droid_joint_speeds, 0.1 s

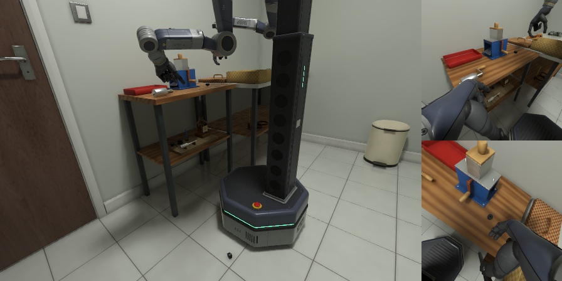R joints 57 53 -84 98 54 -88 36, 430 -189 969, -47 12 -88, 88 7 -46, 59, tips 15 10 124, 24 84 125, 6 84 125, -10 40 66, -21 39 60. L joints 54 5 11 85 43 -116 -64, 274 324 883, -22 -54 -81, -93 36 1, 72, tips 15 12 123, 15 -105 124, 6 -44 74, -10 -40 66, -22 -39 59. Torso joints 703. Base. Camera -462 909 950, 64 -67 -37, -74 -67 -6

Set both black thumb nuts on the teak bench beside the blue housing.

[-0.04, 0.01, 0.01, -0.05, 0.01, 0.01, 0.00, 0.38, 0.000, 0.000, 0.000, 0.000, 0.000, 0.000, 0.000, 0.000, 0.000, 0.000, 0.000, 0.000, 0.000, 0.000, 0.000, -0.01, 0.02, -0.01, -0.03, 0.00, 0.02, 0.01, 0.26, 0.000, 0.000, 0.000, 0.000, 0.000, 0.000, 0.000, 0.000, 0.000, 0.000, 0.000, 0.000, 0.000, 0.000, 0.000, 0.000, -0.261, 0.039, 0.00]
